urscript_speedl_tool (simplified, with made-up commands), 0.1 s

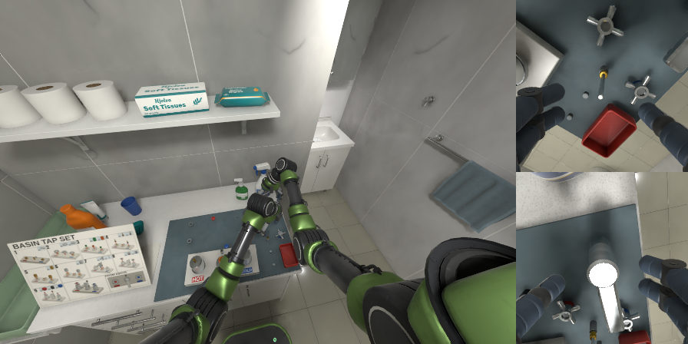R 66 745 575, 4 100 1, 100 -4 8, 66, tips 0 -43 145, 12 41 147, -12 41 146. L 54 733 401, -4 100 -3, 75 5 65, 66, tips 0 42 145, 12 -41 147, -12 -41 146. Base. Camera 1792, 0 69 72, 100 0 0

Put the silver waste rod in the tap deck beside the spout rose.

right: speedl(in_tool([0.000, 0.000, 0.000, 0.00, 0.00, 0.00]), a=5)
right: rq_move(120)
right: set_thumb([0.000, 0.000, 0.000])
right: set_index([0.000, 0.000, 0.000])
right: set_middle([0.000, 0.000, 0.000])
left: speedl(in_tool([0.008, -0.004, 0.060, -0.03, -0.03, 0.00]), a=5)
left: rq_move(140)
left: set_thumb([0.000, -0.026, 0.000])
left: set_index([0.000, 0.027, 0.000])
left: set_middle([0.000, 0.027, 0.000])
set_base([0.000, 0.000, 0.00])
